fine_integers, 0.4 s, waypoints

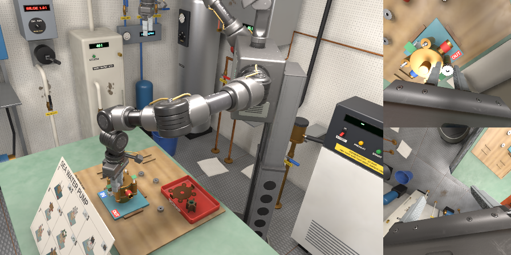R 573 -241 543, 0 0 -100, 0 100 0, 110. L 539 459 132, 0 1 -100, 18 98 1, 30. Base. Camera 235 1295 909, 4 -86 -51, -99 -9 7
57257,-24141,54320,-4,-31414,3,11000,53881,45895,13173,-2882,-31277,-108,2970,0,0,0

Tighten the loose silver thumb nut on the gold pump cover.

57334,-24212,54259,0,-31414,-6,11000,53869,45950,13108,-7472,-30477,-25,0,37,0,-5
